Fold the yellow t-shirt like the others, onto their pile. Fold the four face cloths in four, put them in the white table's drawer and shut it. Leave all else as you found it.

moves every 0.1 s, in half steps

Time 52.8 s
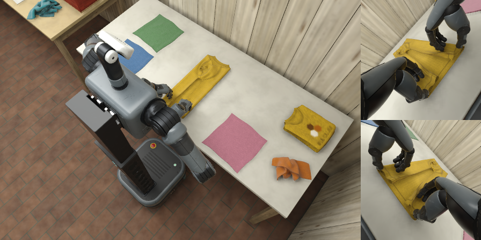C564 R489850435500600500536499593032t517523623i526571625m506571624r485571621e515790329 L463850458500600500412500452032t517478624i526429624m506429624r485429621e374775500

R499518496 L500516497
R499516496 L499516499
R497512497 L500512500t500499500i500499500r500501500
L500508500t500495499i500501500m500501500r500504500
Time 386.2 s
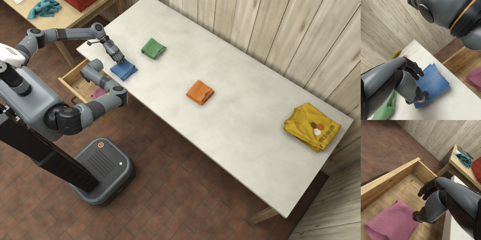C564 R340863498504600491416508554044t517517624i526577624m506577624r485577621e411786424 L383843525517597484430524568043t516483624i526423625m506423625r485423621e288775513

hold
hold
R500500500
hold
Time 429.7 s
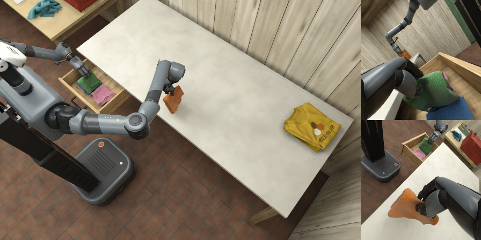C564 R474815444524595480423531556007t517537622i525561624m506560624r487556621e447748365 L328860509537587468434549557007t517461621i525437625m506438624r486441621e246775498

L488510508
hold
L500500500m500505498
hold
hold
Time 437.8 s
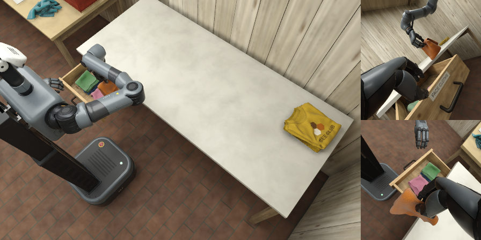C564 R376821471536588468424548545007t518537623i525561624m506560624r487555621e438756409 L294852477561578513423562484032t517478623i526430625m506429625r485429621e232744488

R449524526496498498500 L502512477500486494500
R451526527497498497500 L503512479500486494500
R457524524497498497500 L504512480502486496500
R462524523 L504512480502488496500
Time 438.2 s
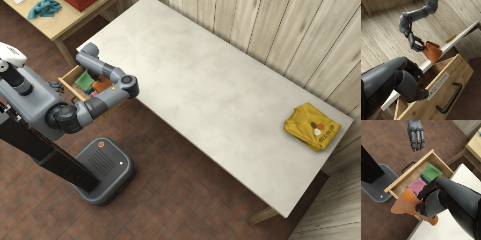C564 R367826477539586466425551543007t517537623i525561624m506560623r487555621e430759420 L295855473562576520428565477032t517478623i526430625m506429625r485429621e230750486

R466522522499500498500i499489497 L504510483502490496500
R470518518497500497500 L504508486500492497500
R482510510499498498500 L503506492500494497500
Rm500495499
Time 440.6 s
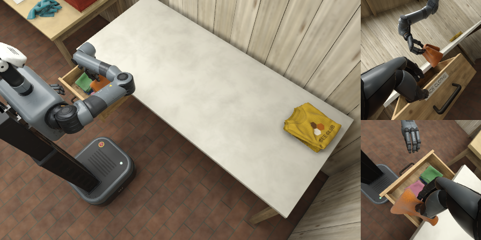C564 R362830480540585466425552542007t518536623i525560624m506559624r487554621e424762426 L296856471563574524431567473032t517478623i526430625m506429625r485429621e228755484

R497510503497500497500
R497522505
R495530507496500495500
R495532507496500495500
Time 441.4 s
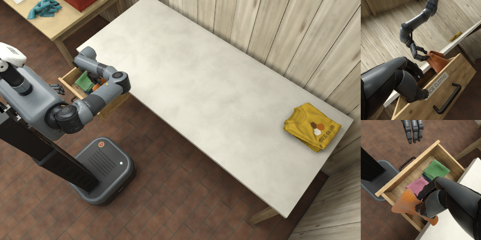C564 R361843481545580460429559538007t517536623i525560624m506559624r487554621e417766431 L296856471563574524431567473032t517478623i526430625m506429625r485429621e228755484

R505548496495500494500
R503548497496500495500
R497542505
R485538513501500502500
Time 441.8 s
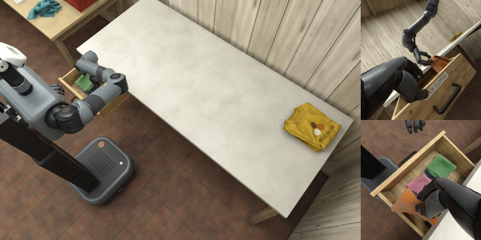C564 R361852481547578458431562537007t517536623i525560624m506558624r487554621e413770432 L296856471563574524431567473032t517478623i526430625m506429625r485429621e228755484

R476534518503500503500
R476528521507500505500
R479524518508500506500
R481520514507500508500
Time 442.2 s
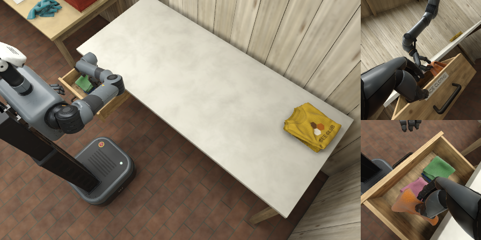C564 R356859486544581462428558539007t517536623i525560624m506559624r487554621e408775433 L296856471563574524431567473032t517478623i526430625m506429625r485429621e228755484

R483516514505500506500
R484514512505500506500
R490508506
hold
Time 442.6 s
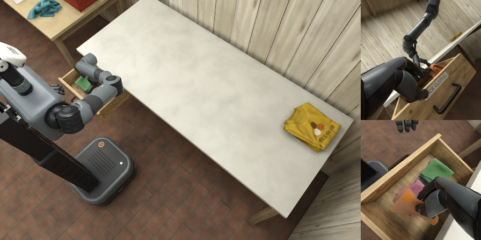C564 R353862488541584464427554541007t517536623i525560624m506559624r487554621e406777433 L296856471563574524431567473032t517478623i526430625m506429625r485429621e228755484

hold
hold
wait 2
R501500502
hold
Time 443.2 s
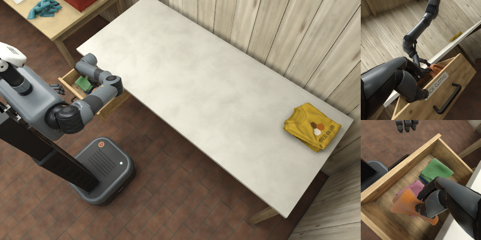C564 R353862488541584464427554541007t517536623i525560624m506559624r487554621e406777433 L296856471563574524431567473032t517478623i526430625m506429625r485429621e228755484

hold
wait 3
R495506504501500502500
R488512508504500505500
R484518512505500506500
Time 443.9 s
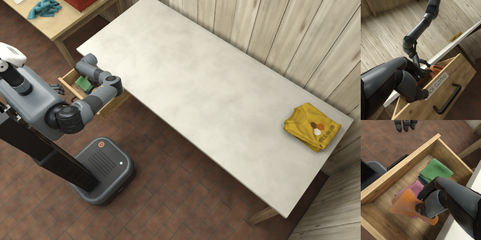C564 R352863489540585465426552542007t517536623i525560624m506559624r487554621e405778433 L296856471563574524431567473032t517478623i526430625m506429625r485429621e228755484

R481522514507500508500
R481524514507500508500
R481526514508498509500
R482526516509500511500t501517494
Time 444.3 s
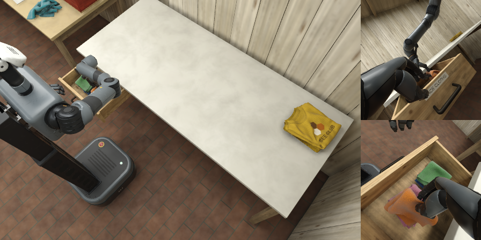C564 R347868493535588469423546544007t518537622i525560624m506559624r487554621e401782433 L296856471563574524431567473032t517478623i526430625m506429625r485429621e228755484

R483528514512500511500
R486526512513500512500
R491528508512500514500i499488496m500495498
R495526507511500512500e504512489
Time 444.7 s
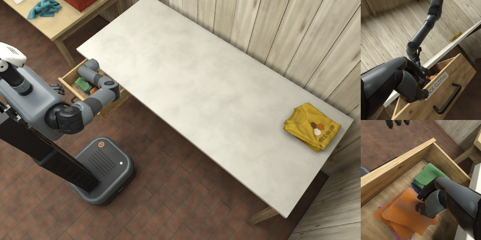C564 R344874495527593477419535547006t517538622i525561625m506560625r487554621e400786431 L296856471563574524431567473032t517478623i526430625m506429625r485429621e228755484

R495524504509500511500
R497520503508500509500
R498518501507500508500
hold
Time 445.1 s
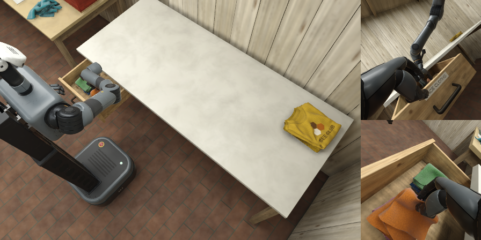C564 R343879496520596482417527549006t517538622i525561625m506560625r487554621e401789429 L296856471563574524431567473032t517478623i526430625m506429625r485429621e228755484

R500504500
hold
hold
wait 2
R500502500t501511497i499491497m500496498r500502500
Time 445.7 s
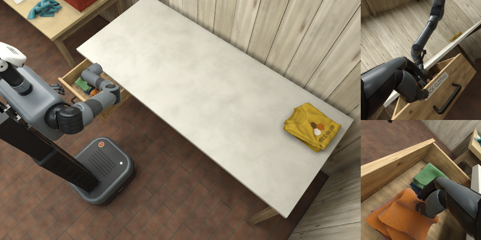C564 R343880496520596483417526549006t517538622i525561625m506560625r487554621e401789429 L296856471563574524431567473032t517478623i526430625m506429625r485429621e228755484

Rt500497500i500500499m500503499r499509500
Rt500483501i501511500m500513500r498517500
Rt500481501i501512500m500514500r499513500
Rt500482500i501512499r499510500
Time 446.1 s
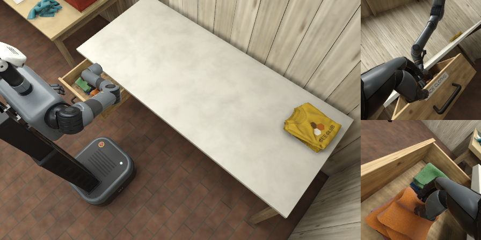C564 R343880496520596483417526549028t517526623i526570625m506570625r486568621e400789429 L296856471563574524431567473032t517478623i526430625m506429625r485429621e228755484

Rt500492500i500505500m500504500r499506500
Rt500499500i500501500
Ri500499500
Rt500499500i500502500m500502500r500503500
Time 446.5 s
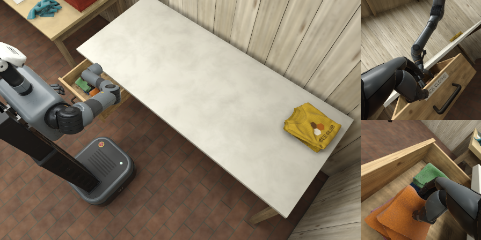C564 R343880496520596483417526549039t517519623i526574625m506574625r485574621e401789429 L296856471563574524431567473032t517478623i526430625m506429625r485429621e228755484

R500496500r500503500
R498492501m500502500
R495486504
R492478507501500502500
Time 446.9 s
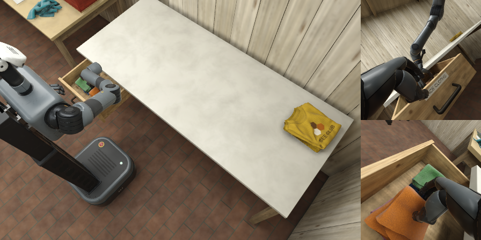C564 R342878497520597483417526549043t517517623i526577625m506577625r485577621e401789429 L296856471563574524431567473032t517478623i526430625m506429625r485429621e228755484

R491466508503502503500
R495456507504504505500
R501444502508508509500
R506434495511512512500
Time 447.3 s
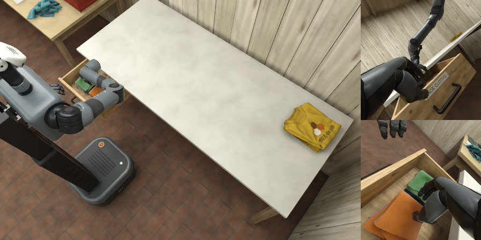C564 R341867498514598487418519554043t517517623i526577625m506577625r485577621e406786428 L296856471563574524431567473032t517478623i526430625m506429625r485429621e228755484

R516432488513516515500
R521440484513516515500
R515464487508512509500e540494470
R505488496501504504500
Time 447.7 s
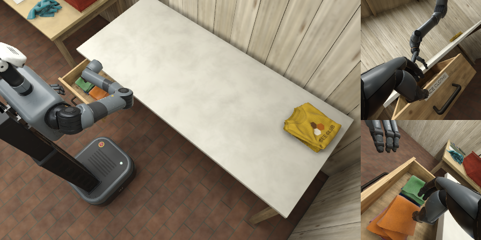C564 R344857495505600494422508563043t517517623i526577625m506577625r485577621e418785420 L296856471563574524431567474032t517478623i526430625m506429625r485429621e228755484

R500500500 L498500501
hold
R500502500500500500500
R507510505506502500500
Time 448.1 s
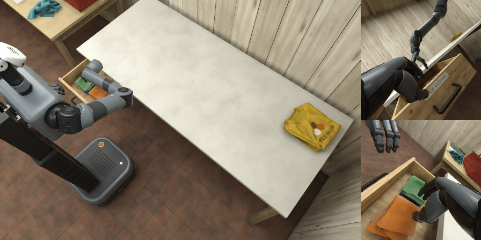C564 R344857496504600493422508562043t517517623i526577625m506577625r485577621e418784420 L296856471563574524431567473032t517478623i526430625m506429625r485429621e228755484

R512520508508502501500
R516526510511502501500
R518530511514502501500
R519532510517502501500
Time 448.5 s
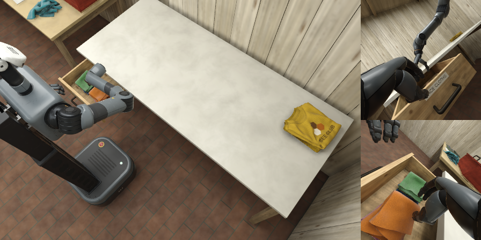C564 R346862498504600501423502564043t517517623i526577625m506577625r485577621e418788417 L296856471563574524431567473032t517478623i526430625m506429625r485429621e228755484

R518534508517502501500
R514536507515502502500
R510538505515502502500
R508542503512502505500
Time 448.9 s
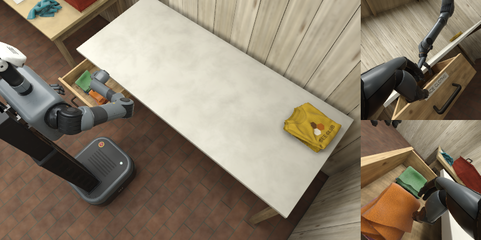C564 R349871500502599514424492565043t517517623i526577625m506577625r485577621e417794412 L296856471563574524431567473032t517478623i526430625m506429625r485429621e228755484

R507542502509500508500
R506538500509498508500
R504530499508498506500
R503520497
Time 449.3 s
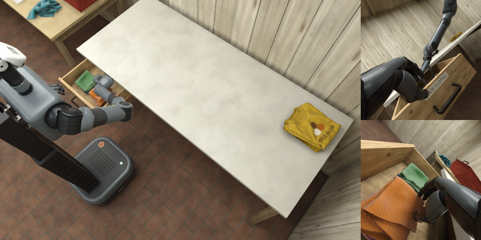C564 R350878501496598519424485563043t517517623i526577625m506577625r485577621e415798409 L296856471563574524431567473032t517478623i526430625m506429625r485429621e228755484

R503514495
R505506490
R505502488
R505500488
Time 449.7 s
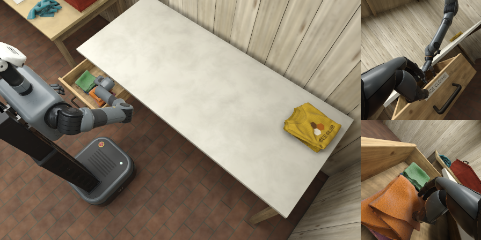C564 R351880499496598520424485563043t517517623i526577625m506577625r485577621e416799407 L296856471563574524431567473032t517478623i526430625m506429625r485429621e228755484

R505500488
R505500488
R505500488
R506500489
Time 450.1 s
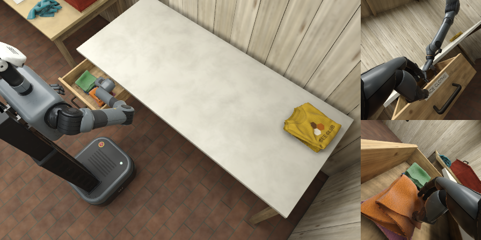C564 R352880496496598520424485563044t517517623i526577625m506577625r485577621e417800405 L296856471563574524431567473032t517478623i526430625m506429625r485429621e228755484

R505498490
hold
hold
hold
hold
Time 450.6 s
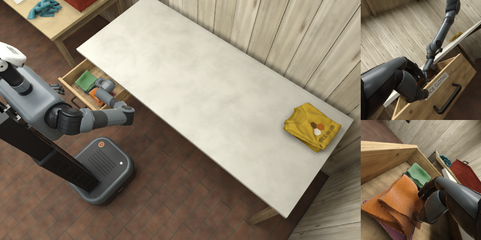C564 R353879495496598519424485563044t517517623i526577625m506577625r485577621e418800404 L296856471563574524431567473032t517478623i526430625m506429625r485429621e228755484

R499484498
R500466497
R499452498
R497448497t500498500i500501500m500501500r500501500
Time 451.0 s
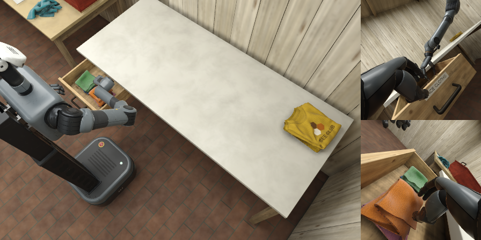C564 R352872495496598520424485563044t517517623i526577625m506577625r485577621e421798403 L296856471563574524431567473032t517478623i526430625m506429625r485429621e228755484

R496442495
R496434493t500497500i500502500m500503500r500502500
R496426490r500502500
R497424487t500498500i500502500r500503500
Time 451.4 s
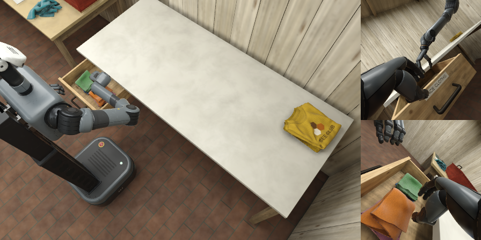C564 R352857493496598520424485563049t517514623i526579625m506579625r485579621e426794401 L296856471563574524431567473032t517478623i526430625m506429625r485429621e228755484

R498426486t500498500i500502500m500502500
R501434483498500501500t500498500i500502500m500502500r500502500e527470492
R507446475498506504500t500496500i500504500m500504500r500503500e526482478
R515458466500514506500t500498500i500502500m500502500r500502500e521500455
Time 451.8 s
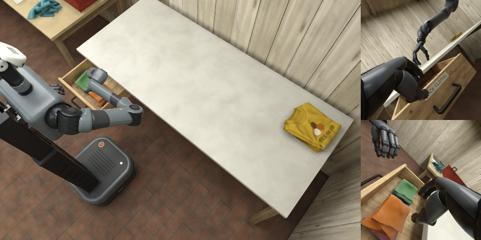C564 R353844488495598519427484566054t517512623i527582625m506582625r484582621e431789398 L296856471563574524431567473032t517478623i526430625m506429625r485429621e228755484

R529466451499518508500t500495500i500505500m500505500r500505500
R544470438501520510500t500498500i500502500m500502500r500502500
R556474427501520510500t500494500i501506500m500506500r499506500
R564476418501520510500t500498500i500502500m500501500r500502500
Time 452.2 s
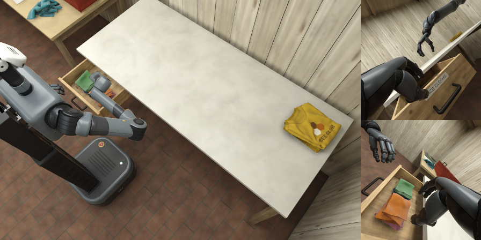C564 R361838477492597521437479575061t517508623i527585625m506586625r484585621e436789380 L296856471563574524431567473032t517478623i526430625m506429625r485429621e228755484

R567480412501520510500t500493500i501506500m500506500r499507500
R567484412499520508500t500498500i500501500m500502500r500502500
R557488426499520508500t500493500i501506500m500507500r499507500
R548490439500518506500i501505500e499448411
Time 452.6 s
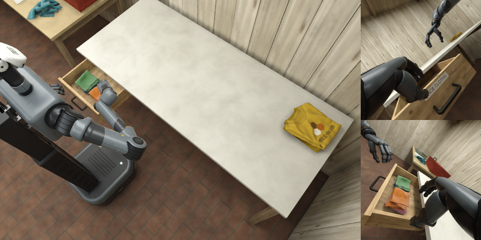C564 R375833458488596523453474584073t517502623i528591625m506592625r483592621e438781353 L296856471563574524431567474032t517478623i526430625m506429625r485429621e228755484

R545492445503516503500t500497500i500503500m500503500r500502500e515406444
R547492438505520503500t500495500i500504500m500504500r500504500e512388447
R548492434505522503500e489410430
R541494438505518503500t500495500i500505500m500505500r500505500e470446426
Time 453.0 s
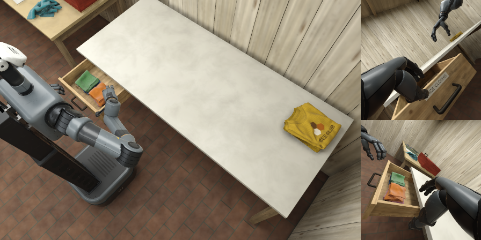C564 R385831445490595529466469589084t517496623i528596625m506596625r483597621e438762339 L296856471563574524431567473032t517478623i526430625m506429625r485429621e228755484

R536496447504514502500e464464428
R533498453504514502500t500497500i500503500m500504500r500503500e458478436
R530498461503512500500i500502500r500503500e458484443
R525500465503510500500t500498500i500502500e457494447
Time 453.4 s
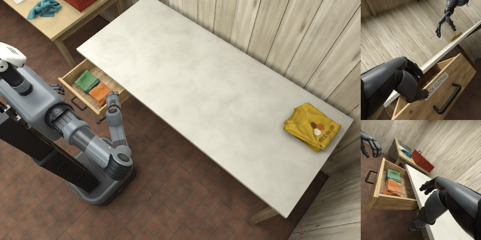C564 R391830436492594533475466591092t516493623i528600625m506601625r483601622e430756325 L296856471563574524431567473032t517478623i526430625m506429625r485429621e228755484

R525498468503510500500
R527500464503512500500t501498500i500502500m500502500r500502500
R530498461504514502500
R534496457504516502500
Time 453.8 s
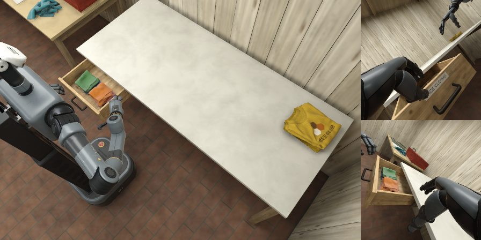C564 R396829430494593536482464591095t517491623i529603625m506602625r482603622e416758312 L296856471563574524431567473032t517478623i526430625m506429625r485429621e228755484

R537496451504516502500t500498500i500501500m500503500r500502499
R537498449506516500500t500499500m500501500r500501499
R536500450504516499500t500497499i500503499m500503499r500503500
R534500454503516500500t500501500i500499500m500499499r500499500
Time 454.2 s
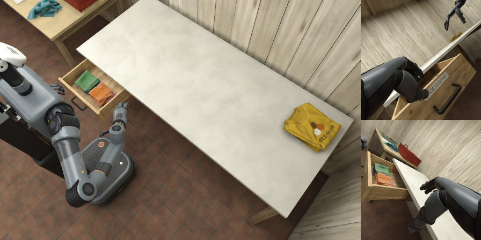C564 R404828419498592540493460591096t517490623i529604624m506604625r482604621e395760299 L296856471563574524431567473032t517478623i526430625m506429625r485429621e228755484

R533500458504514502500t500498499i500502499m500503499r500503500
R528500462504512502500i500502499r500502500
R519500473503508500500t500497499m500503500
R509502489500504500500
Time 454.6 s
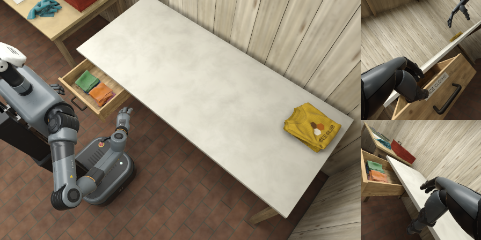C564 R410828412500590543501457590096t517488622i529605623m506607624r482607621e381761296 L296856471563574524431567473032t517478623i526430625m506429625r485429621e228755484

R502502499
hold
hold
hold
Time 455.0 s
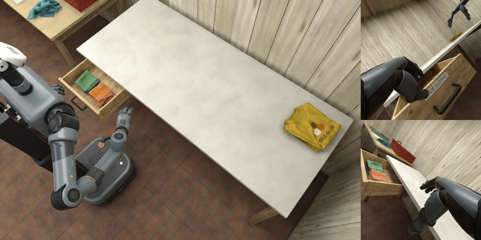C564 R410828411501591542502458591096t517487622i529606623m506607624r482607621e381761296 L296856471563574524431567473032t517478623i526430625m506429625r485429621e228755484

hold
R498500501
hold
hold
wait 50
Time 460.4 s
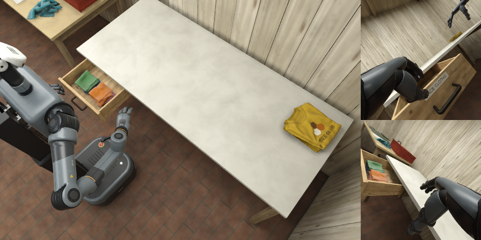C564 R410828412500591542502458591096t517487622i529606623m506607624r482607621e381761296 L296856471563574524431567473032t517478623i526430625m506429625r485429621e228755484

L509510492500494500500e500520497
L520522483502488499500e499542493
L526530478502482499500
L526534475502478499500
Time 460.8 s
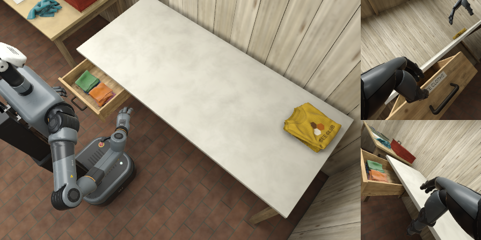C564 R410829412501591542502458591096t517487622i529606623m506607624r482607621e381761296 L299860468561574529434568468032t517478623i526430625m506429625r485429621e228763482

L527538473503476497500
L529542472503474497500
L527544473503472497500
L523544477503472497500
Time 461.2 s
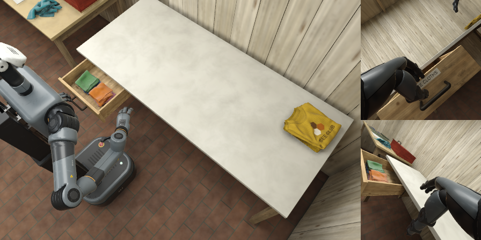C564 R410828412500591542502458591096t517487622i529606623m506607624r482607621e381761296 L305869463556571542442570458032t517478623i526430625m506429625r485429621e228779473

L520544483500472497500
L515542487500472497500
L512540495502480499500
L511536506502488499500
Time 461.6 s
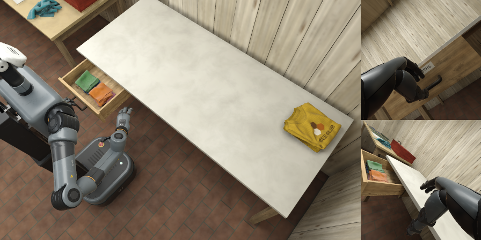C564 R410828412500591542502458591096t517487622i529606623m506607624r482607621e381761296 L308878461548570553453572448032t517478623i526430625m506429625r485429621e231793463

L516534518
L520530523
L518524524
L517518522e516512510
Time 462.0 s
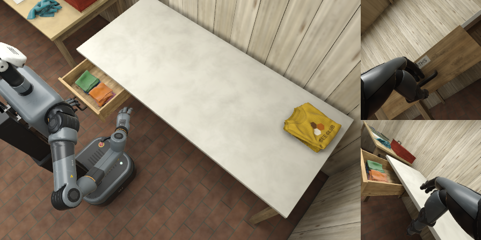C564 R410828412500591542502458591096t517487622i529606623m506607624r482607621e381761296 L311884465547569554455572448032t517478623i526430625m506429625r485429621e235798462

L511510512e511508509
hold
L500500500
hold
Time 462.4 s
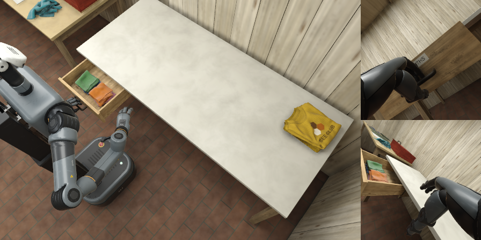C564 R410828412501591542502458591096t517487622i529606623m506607624r482607621e381761296 L313886467547569554454572448032t517478623i526430625m506429625r485429621e236799463

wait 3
Li500502500m500501500r500502500
Lt500496500i499506500m500505500r500505500
Lr500505500
Lt500496500i499506500m500505500r500505500
Lt500496500i499506500m500505500r500505500
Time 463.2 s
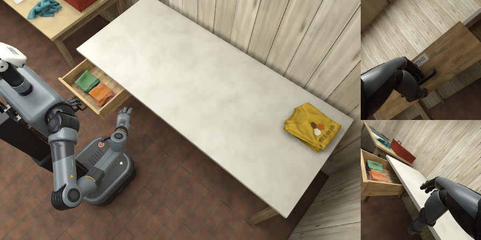C564 R410828412500591542502458591096t517487622i529606623m506607624r482607621e381761296 L313886467547569554454572448023t517474623i525435625m506434625r486434621e236799463

Lt500496500i499506500m500505500r500505500
Lt500496500i499506500m500505500r500505500
Lt500496500i499506500m500505500r500506500
Lt500496500i499506500m500505500r500506500
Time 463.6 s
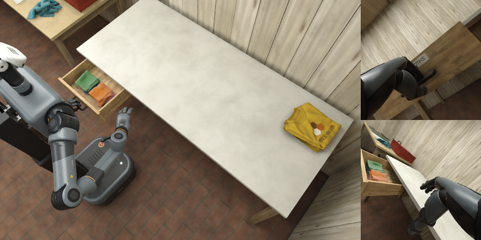C564 R410828412500591542502458591096t517487622i529606623m506607624r482607621e381761296 L313886467547569554454572448012t517470624i524443625m506440625r486440621e236799463

Lt500496500i499506499m500505500r501506500
Lt500496500i500502499m500505500r500504500
Lt500495500m500505500r500500499
Lt500495500m500505500r500499499
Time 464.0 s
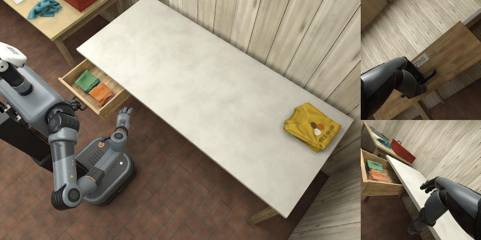C564 R410829412500591542502458591096t517487622i529606623m506607624r482607621e381761296 L313886467547569554454572448003t517465624i524445625m506446625r487444622e236799463

Lt500495500
Lt500495500
Lt500494498i500504499m500502499r500501500
Lt501485494i499510496m500505497r500503499
Lt503477489i499515493m500508495r500504498
